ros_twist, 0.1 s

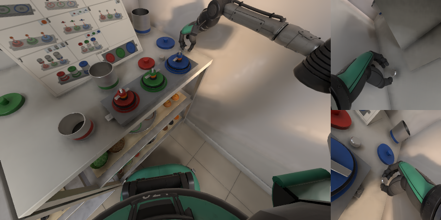R 723 -213 17, 13 -16 -98, 78 63 0, 19, tips 15 31 124, 24 65 125, 6 65 124, -9 40 62, -21 40 55. L 684 481 49, 16 14 -98, -70 72 -1, 38, tips 15 -20 124, 23 -73 125, 6 -73 125, -10 -40 66, -22 -39 60. Base. Camera 182 -11 351, 49 -10 -87, -14 -99 4

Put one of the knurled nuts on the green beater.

right_twist: {linear: {x: 0.002, y: 0.000, z: 0.013}, angular: {x: 0.00, y: 0.00, z: 0.00}}
right_gripper: {position: 0.004}
right_thumb: {thumb_x: 0.000, thumb_y: 0.000, thumb_z: 0.000}
right_index: {index_x: 0.000, index_y: 0.000, index_z: 0.000}
right_middle: {middle_x: 0.000, middle_y: 0.000, middle_z: 0.000}
right_ring: {ring_x: -0.005, ring_y: 0.000, ring_z: -0.014}
right_little: {little_x: 0.000, little_y: 0.000, little_z: 0.000}
left_twist: {linear: {x: 0.000, y: 0.000, z: 0.000}, angular: {x: 0.00, y: 0.00, z: 0.00}}
left_gripper: {position: 0.038}
left_thumb: {thumb_x: 0.000, thumb_y: 0.000, thumb_z: 0.000}
left_index: {index_x: 0.000, index_y: 0.000, index_z: 0.000}
left_middle: {middle_x: 0.000, middle_y: 0.000, middle_z: 0.000}
left_ring: {ring_x: 0.000, ring_y: 0.000, ring_z: 0.000}
left_little: {little_x: 0.000, little_y: 0.000, little_z: 0.000}
cmd_vel: {linear: {x: 0.000, y: 0.000}, angular: {z: 0.00}}
